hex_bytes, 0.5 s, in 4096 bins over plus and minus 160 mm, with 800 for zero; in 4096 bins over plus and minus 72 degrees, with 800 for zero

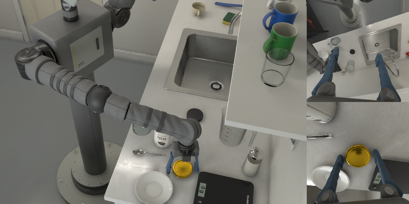R 141 1260 799, 0 100 0, 100 0 7, 101. L 54 738 1283, 0 100 0, 65 0 76, 124. Camera 1276, 1 73 68, 100 -2 0

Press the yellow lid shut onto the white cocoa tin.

8028047C68008008006FF800800800800800800000
